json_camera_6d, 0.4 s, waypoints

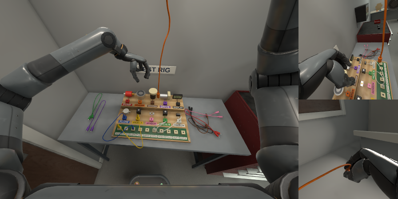R 24 -385 166, -53 -26 81, -62 -53 -58, 4, tips 17 38 124, 25 59 125, 6 57 124, -14 43 57. L -37 -112 510, 20 83 52, -81 44 -39, 37, tips 16 -20 124, 26 -73 124, 6 -73 124, -13 -41 67. Base. Head 0 49. Camera 641, 0 -66 -75
{"right": {"position": [0.024, -0.385, 0.166], "rotation": [-0.578, 0.808, -0.115, -0.622, -0.527, -0.580], "gripper": 0.004, "thumb": [0.017, 0.038, 0.124], "index": [0.025, 0.059, 0.125], "middle": [0.006, 0.057, 0.124], "ring": [-0.014, 0.043, 0.057]}, "left": {"position": [-0.037, -0.112, 0.510], "rotation": [0.552, 0.345, -0.759, -0.811, 0.436, -0.391], "gripper": 0.037, "thumb": [0.016, -0.020, 0.124], "index": [0.026, -0.073, 0.124], "middle": [0.006, -0.073, 0.124], "ring": [-0.013, -0.041, 0.067]}, "base": [0.000, 0.000, 0.000], "head": [0.000, 0.849]}

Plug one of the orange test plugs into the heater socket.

{"right": {"position": [0.024, -0.385, 0.166], "rotation": [-0.578, 0.808, -0.116, -0.622, -0.527, -0.579], "gripper": 0.000, "thumb": [0.019, 0.052, 0.119], "index": [0.024, 0.050, 0.122], "middle": [0.006, 0.049, 0.121], "ring": [-0.013, 0.043, 0.056]}, "left": {"position": [-0.037, -0.112, 0.510], "rotation": [0.552, 0.345, -0.759, -0.811, 0.436, -0.391], "gripper": 0.037, "thumb": [0.017, -0.020, 0.124], "index": [0.026, -0.073, 0.124], "middle": [0.006, -0.073, 0.124], "ring": [-0.013, -0.041, 0.067]}, "base": [0.000, 0.000, 0.000], "head": [-0.005, 0.845]}
